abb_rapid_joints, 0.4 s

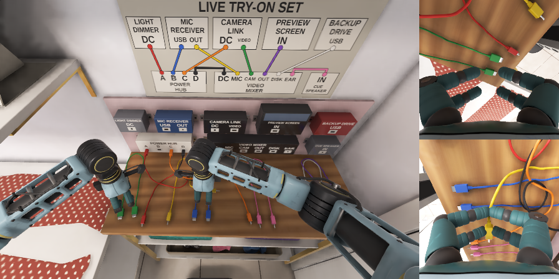R joints 47 9 -71 86 46 -96 73, 416 17 67, 1 -3 -100, 100 -9 1, 0, tips 19 -5 109, 19 7 109, -19 11 108, -19 -12 108. L joints 17 56 -33 117 54 -96 68, 385 281 94, -2 3 -100, -89 -46 0, 24, tips 19 20 109, 19 -20 109, -19 -20 109, -19 20 109. Torso joints 833. Base. Head 0 49. Camera 132 2 671, 66 0 -75, 0 -100 0
T_ROB_R: MoveAbsJ [47.2,9.0,-71.4,85.9,46.0,-96.2,73.1], vmax, fine, tool0;
T_ROB_R: g_MoveTo 0.0;
T_ROB_R: Set_thumb [18.6,-5.2,108.7];
T_ROB_R: Set_index [18.6,6.6,108.6];
T_ROB_R: Set_middle [-18.6,11.3,108.1];
T_ROB_R: Set_ring [-18.6,-11.6,108.2];
T_ROB_L: MoveAbsJ [16.8,55.6,-33.2,117.2,54.4,-96.3,68.5], vmax, fine, tool0;
T_ROB_L: g_MoveTo 24.0;
T_ROB_L: Set_thumb [18.6,20.2,109.2];
T_ROB_L: Set_index [18.6,-20.0,108.8];
T_ROB_L: Set_middle [-18.6,-19.7,108.6];
T_ROB_L: Set_ring [-18.6,19.9,108.8];
Set_torso [833.2];
Set_base [0.0,0.0,0.0];
Set_head [0.1,48.6];

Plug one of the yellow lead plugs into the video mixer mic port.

T_ROB_R: MoveAbsJ [51.7,17.2,-75.5,91.3,51.6,-93.3,40.8], vmax, fine, tool0;
T_ROB_R: Set_thumb [18.6,5.0,100.6];
T_ROB_R: Set_index [18.6,-8.2,96.5];
T_ROB_R: Set_middle [-18.6,-3.3,96.7];
T_ROB_R: Set_ring [-18.6,3.2,96.7];
T_ROB_L: MoveAbsJ [16.8,55.7,-33.2,117.3,54.4,-96.4,68.5], vmax, fine, tool0;
T_ROB_L: Set_thumb [18.6,20.2,109.3];
T_ROB_L: Set_index [18.6,-20.3,108.6];
T_ROB_L: Set_middle [-18.6,-20.2,108.4];
T_ROB_L: Set_ring [-18.6,20.2,108.6];
Set_base [-0.1,-0.1,0.0];
